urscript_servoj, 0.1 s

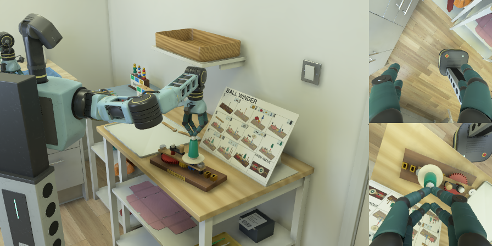R joints 70 124 -62 113 -76 96 86, 249 -544 989, 0 -1 -100, 6 100 -1, 0, tips 18 -6 131, 19 7 132, -19 6 132, -19 -8 132. L joints 79 97 -48 128 -69 113 -54, 302 370 1046, 0 0 -100, 0 -100 0, 112, tips 19 66 131, 19 -66 131, -19 -66 131, -19 66 131. Torso joints 627. Base. Camera -1065 -976 1620, 86 31 -40, 34 -94 0
servoj([1.2302, 2.1574, -1.0868, 1.9791, -1.3288, 1.6705, 1.5066]) # right
rq_move(255) # right
set_thumb([0.018, -0.006, 0.131]) # right
set_index([0.019, 0.007, 0.132]) # right
set_middle([-0.019, 0.006, 0.132]) # right
set_ring([-0.019, -0.008, 0.132]) # right
servoj([1.3768, 1.6850, -0.8319, 2.2295, -1.1969, 1.9794, -0.9397]) # left
rq_move(0) # left
set_thumb([0.019, 0.066, 0.131]) # left
set_index([0.019, -0.066, 0.131]) # left
set_middle([-0.019, -0.066, 0.131]) # left
set_ring([-0.019, 0.066, 0.131]) # left
set_torso([0.627])
set_base([0.000, 0.000, 0.0000])

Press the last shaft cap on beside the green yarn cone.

servoj([1.2295, 2.1583, -1.0965, 1.9846, -1.3319, 1.6599, 1.5089]) # right
set_thumb([0.018, 0.007, 0.125]) # right
set_index([0.019, -0.012, 0.121]) # right
set_middle([-0.019, -0.014, 0.120]) # right
set_ring([-0.019, 0.012, 0.121]) # right
set_base([0.000, 0.000, -0.0001])
